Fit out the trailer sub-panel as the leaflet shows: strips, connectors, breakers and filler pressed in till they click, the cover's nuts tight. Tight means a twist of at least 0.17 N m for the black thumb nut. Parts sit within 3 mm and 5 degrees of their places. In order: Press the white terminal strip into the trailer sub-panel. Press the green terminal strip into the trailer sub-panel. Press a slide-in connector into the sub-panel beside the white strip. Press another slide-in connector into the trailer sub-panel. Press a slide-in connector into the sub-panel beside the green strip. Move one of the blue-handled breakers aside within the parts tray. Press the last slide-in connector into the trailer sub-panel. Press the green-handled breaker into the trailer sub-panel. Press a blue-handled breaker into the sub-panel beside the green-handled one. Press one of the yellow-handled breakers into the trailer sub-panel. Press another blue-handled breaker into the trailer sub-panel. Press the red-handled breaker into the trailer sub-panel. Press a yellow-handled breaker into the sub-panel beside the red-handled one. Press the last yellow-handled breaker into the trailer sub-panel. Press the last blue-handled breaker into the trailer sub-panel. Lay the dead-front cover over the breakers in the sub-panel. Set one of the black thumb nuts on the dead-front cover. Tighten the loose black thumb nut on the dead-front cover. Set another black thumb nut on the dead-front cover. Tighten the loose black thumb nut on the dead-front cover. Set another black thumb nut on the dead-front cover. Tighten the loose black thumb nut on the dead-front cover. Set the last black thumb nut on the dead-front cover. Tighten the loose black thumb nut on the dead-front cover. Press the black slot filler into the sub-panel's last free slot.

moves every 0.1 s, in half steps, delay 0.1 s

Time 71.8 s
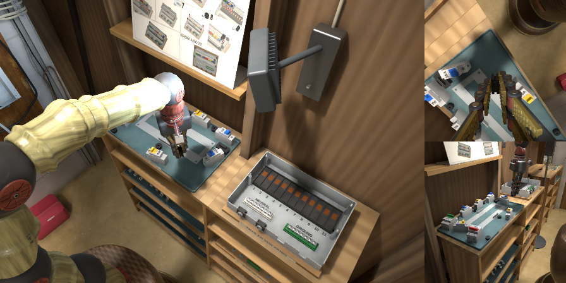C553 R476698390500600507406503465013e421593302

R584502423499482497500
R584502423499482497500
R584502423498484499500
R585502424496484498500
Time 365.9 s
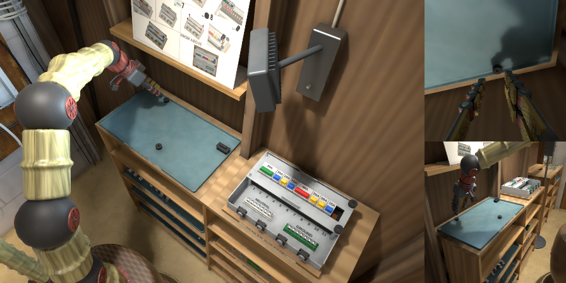C553 R441709476540587529441501580036e414612356

R499502502500498500500
hold
hold
hold
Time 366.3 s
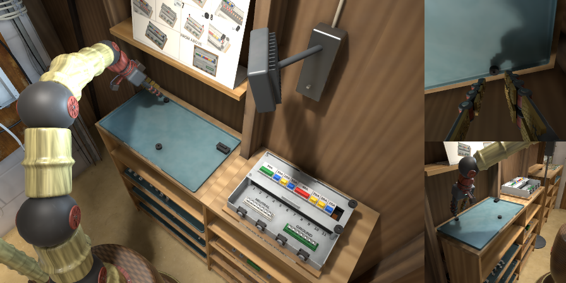C553 R441710476540587529440501580036e414613357

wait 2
R504496496
hold
R504496497
hold
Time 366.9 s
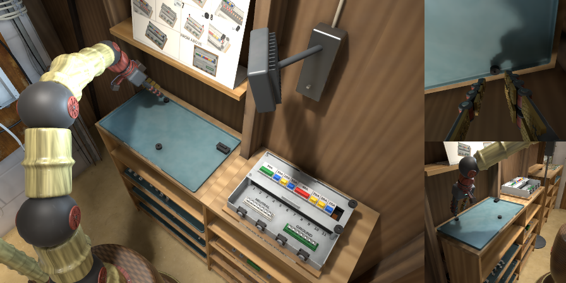C553 R442710476540587529440501580036e415612356

hold
R506508501
R512520506
R518532509
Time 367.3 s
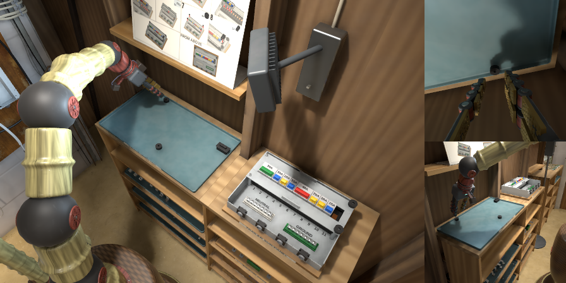C553 R442711476540587530440501580036e415613357

R521536513
R520536510
R516532508
R512520506
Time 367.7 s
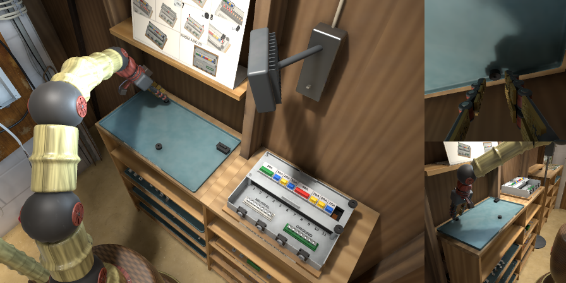C553 R447720480540587529440501580036e417618363

R509514505
hold
hold
hold
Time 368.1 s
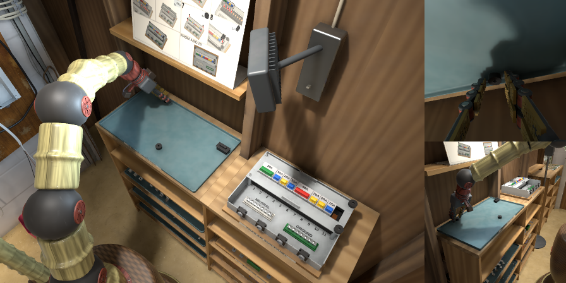C553 R448723481540587529440501580036e417619364

R501496498500500500478
Re501494512
hold
R500498496
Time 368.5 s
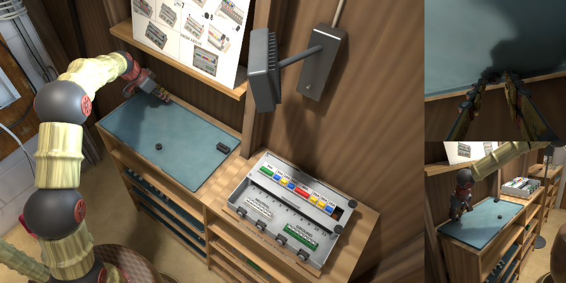C553 R448723481540587529440501580034e417619364

hold
hold
hold
hold
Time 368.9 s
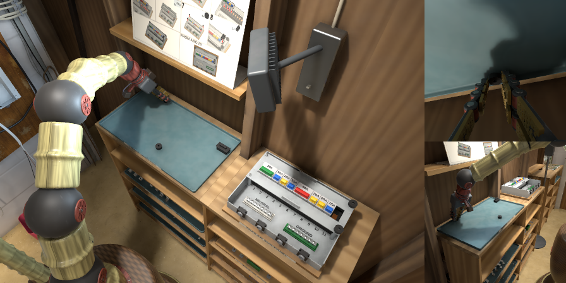C553 R448724481540587529440501580024e417618364

R500494496
R496482489
R497468480502502501500
R511462461502506501500
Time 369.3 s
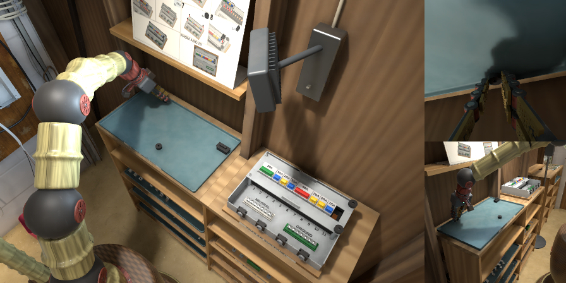C553 R448721479540587530440500580023e417616362

R531464444499510502500
R550468429499512502500
R560472421497514501500
R566474414497516501500
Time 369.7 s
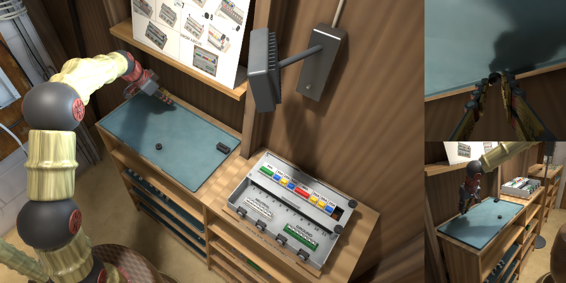C553 R455715467541587527446499584023e419611354

R568476414496518503500
R568476414499518502500
R570476414497518501500
R570476414498518499500
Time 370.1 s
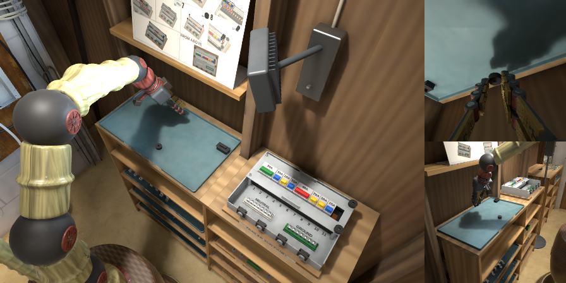C553 R469710449543588521457499590023e423604342

R570478414498518499500
R570478414498518499500
R570478414498518499500
R570478414498518499500
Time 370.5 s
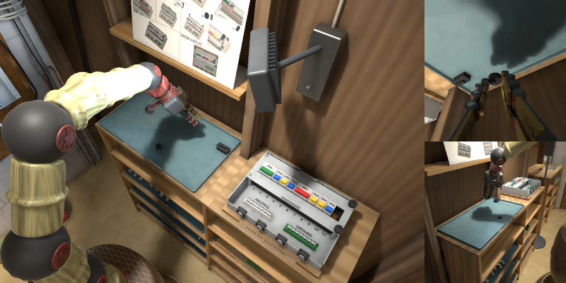C553 R486706428545588514470500595023e426599327

R571478413498518499500
R571478413498518499500
R570480414498518499500
R570480414499518497500
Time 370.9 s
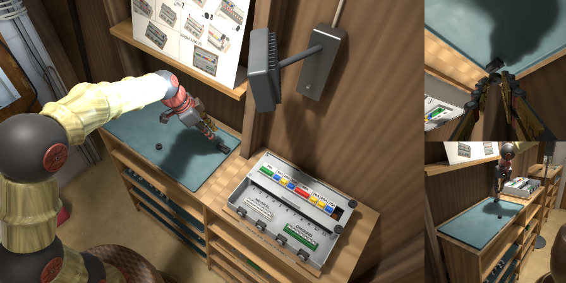C553 R501702410547588508483500598023e427597318

R570480414499518497500
R570480414499516497500
R569482416499516497500
R564484422499516497500
